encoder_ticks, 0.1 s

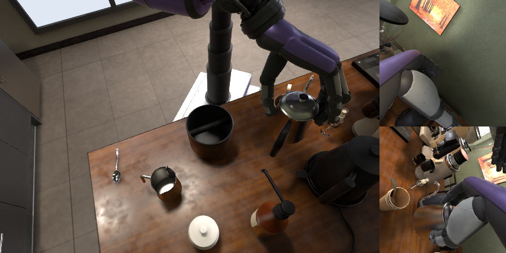R joints 99 -10 -86 77 88 -47 -24, 635 421 230, 37 19 -91, -29 95 8, 89, tips 27 28 218, 37 144 219, 7 142 219, -22 137 213, -48 154 191. L joints 10 96 30 144 55 -99 160, 612 605 516, 92 -11 -37, -6 -99 14, 168, tips 26 19 216, 37 -182 218, 7 -183 219, -22 -184 213, -49 -181 180. Torso joints 473. Camera 1045 343 721, -45 -28 -85, -41 91 -8
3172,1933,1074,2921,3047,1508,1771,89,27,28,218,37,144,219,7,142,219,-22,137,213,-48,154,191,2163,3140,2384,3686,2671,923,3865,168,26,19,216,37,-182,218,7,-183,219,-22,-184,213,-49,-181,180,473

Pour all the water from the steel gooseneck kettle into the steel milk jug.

3200,1975,1070,2937,3057,1496,1798,75,29,56,213,36,127,218,7,132,217,-22,137,213,-48,154,191,2164,3147,2387,3683,2678,923,3868,168,26,19,216,37,-182,218,7,-183,219,-22,-184,213,-49,-181,180,469
